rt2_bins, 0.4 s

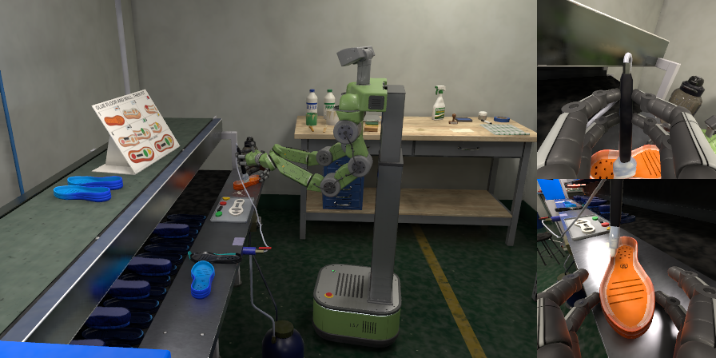R 606 -96 31, 36 87 -35, 92 -39 0, 103, tips 18 -57 146, 18 62 147, -18 46 147, -18 -45 147. L 642 16 180, 81 -57 -10, -55 -81 19, 9, tips 18 12 145, 18 -13 145, -18 -14 146, -18 13 146. Base. Camera -47 2258 869, 22 -92 -33, -97 -23 -1

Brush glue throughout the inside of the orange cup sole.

0 128 128 128 128 128 128 46 128 128 128 128 128 128 128 128 128 128 128 128 145 142 129 150 116 131 255 128 128 128 128 128 128 128 128 128 128 128 128 128 128 128
